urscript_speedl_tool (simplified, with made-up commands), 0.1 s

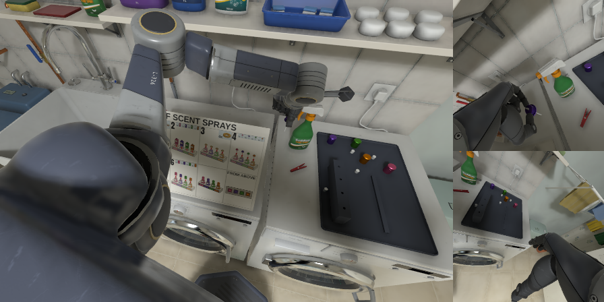R 461 421 -49, 0 100 0, 63 0 78, 96, tips 15 -12 123, 21 106 124, 4 106 125, -13 107 122, -28 104 102. L 193 441 470, 0 100 1, -9 1 -100, 7, tips 17 -32 107, 18 -61 108, 7 -45 63, -10 -42 56, -22 -42 51. Base. Head 39 52. Camera 675, 0 79 62, 100 0 0

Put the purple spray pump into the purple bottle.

right: speedl(in_tool([0.000, 0.000, 0.000, 0.00, 0.00, 0.00]), a=5)
right: rq_move(0)
right: set_thumb([0.000, 0.000, 0.000])
right: set_index([0.000, 0.000, 0.000])
right: set_middle([0.000, 0.000, 0.000])
right: set_ring([0.000, 0.000, 0.000])
right: set_little([0.000, 0.000, 0.000])
left: speedl(in_tool([-0.226, -0.078, -0.016, 0.02, 0.01, -0.53]), a=5)
left: rq_move(255)
left: set_thumb([0.000, 0.000, 0.000])
left: set_index([0.000, 0.000, 0.000])
left: set_middle([0.000, 0.000, 0.000])
left: set_ring([0.000, 0.000, 0.000])
left: set_little([0.000, 0.000, 0.000])
set_base([0.000, 0.000, 0.00])
set_head([0.00, 0.00])
